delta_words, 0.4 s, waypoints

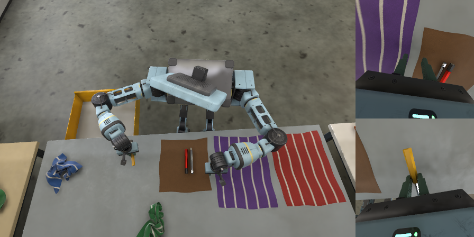R -326 1118 333, 0 100 0, -98 0 -20, 17. L 146 1122 216, 1 100 -7, -100 0 -1, 36. Base. Camera 2000, -4 89 45, 100 5 0

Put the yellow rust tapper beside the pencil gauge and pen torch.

R right 160 up 1 near 21 cw 5 close 9 L right 23 down 3 near 18 tipaway 4 open 4
